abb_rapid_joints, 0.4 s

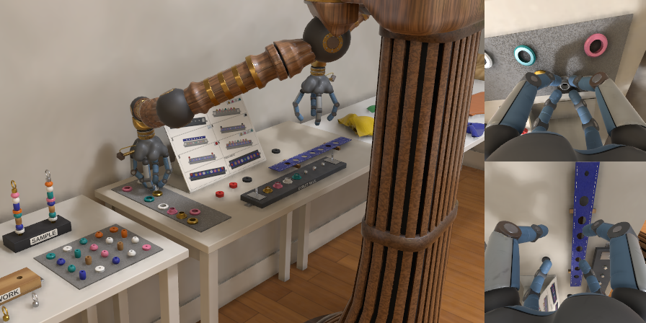R joints 72 103 -129 121 81 -50 -81, 495 -451 138, 0 0 -100, -62 79 0, 96, tips 0 -58 179, 58 0 178, 0 58 178, -58 0 178. L joints 45 66 -100 77 73 -74 -114, 734 261 27, -3 -10 -99, 86 51 -7, 27, tips 0 23 179, 23 0 179, 0 -24 179, -24 0 179. Torso joints 480. Base. Camera -726 1727 942, 55 -75 -38, -81 -59 1
T_ROB_R: MoveAbsJ [72.0,103.2,-129.0,120.5,81.3,-49.9,-81.1], vmax, fine, tool0;
T_ROB_R: g_MoveTo 96.3;
T_ROB_R: Set_thumb [0.0,-57.8,178.7];
T_ROB_R: Set_index [58.1,0.0,178.5];
T_ROB_R: Set_middle [0.1,58.1,178.5];
T_ROB_R: Set_ring [-58.1,0.0,178.5];
T_ROB_L: MoveAbsJ [44.8,65.6,-99.5,76.7,73.3,-73.8,-113.6], vmax, fine, tool0;
T_ROB_L: g_MoveTo 27.0;
T_ROB_L: Set_thumb [0.0,23.0,179.3];
T_ROB_L: Set_index [23.5,-0.3,179.0];
T_ROB_L: Set_middle [0.4,-23.5,179.2];
T_ROB_L: Set_ring [-24.5,0.1,179.1];
Set_torso [479.8];
Set_base [0.0,0.0,0.0];

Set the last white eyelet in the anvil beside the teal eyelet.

T_ROB_R: g_MoveTo 95.9;
T_ROB_R: Set_thumb [0.0,-57.4,178.8];
T_ROB_R: Set_middle [0.0,58.2,178.4];
T_ROB_R: Set_ring [-58.2,0.0,178.4];
T_ROB_L: MoveAbsJ [44.7,65.3,-99.6,76.4,73.1,-73.5,-113.7], vmax, fine, tool0;
T_ROB_L: g_MoveTo 11.0;
T_ROB_L: Set_thumb [0.0,14.8,179.4];
T_ROB_L: Set_index [16.3,-0.3,179.1];
T_ROB_L: Set_middle [0.4,-15.7,179.3];
T_ROB_L: Set_ring [-15.3,0.2,178.8];
